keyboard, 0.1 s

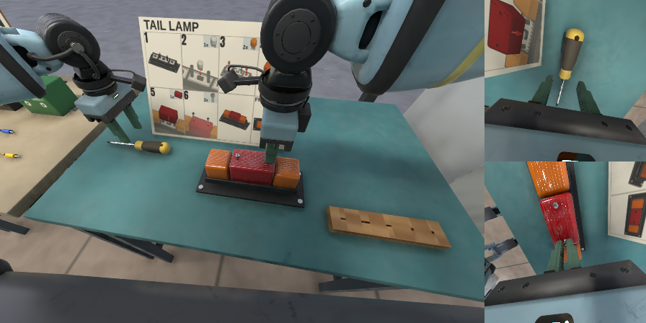R 57 264 226, 0 100 0, 16 0 99, 8. L -300 317 350, 0 100 0, -18 0 -98, 46. Base. Head 4 52. Camera 384, 0 79 62, 100 0 0

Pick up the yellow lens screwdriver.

R> f3 x3
